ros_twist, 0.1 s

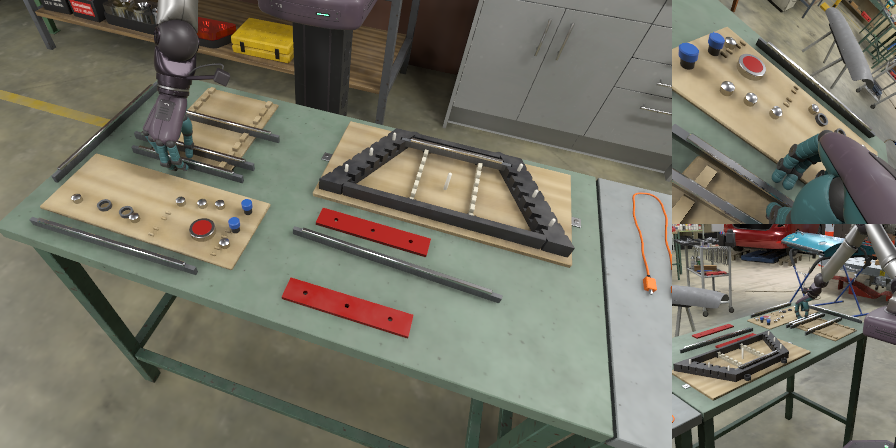R 611 -63 886, -10 0 -99, 99 0 -10, 20, tips 15 29 125, 24 64 125, 7 65 125, -10 40 66, -21 39 60. Base. Camera 1174 442 1525, -61 -17 -77, -32 95 4

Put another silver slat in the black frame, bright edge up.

twist: {linear: {x: 0.002, y: 0.000, z: -0.004}, angular: {x: 0.00, y: 0.00, z: 0.00}}
gripper: {position: 0.020}
thumb: {thumb_x: 0.000, thumb_y: 0.000, thumb_z: 0.000}
index: {index_x: 0.000, index_y: 0.000, index_z: 0.000}
middle: {middle_x: 0.000, middle_y: 0.000, middle_z: 0.000}
ring: {ring_x: 0.000, ring_y: 0.000, ring_z: 0.000}
little: {little_x: 0.000, little_y: 0.000, little_z: 0.000}
cmd_vel: {linear: {x: 0.000, y: 0.000}, angular: {z: 0.00}}
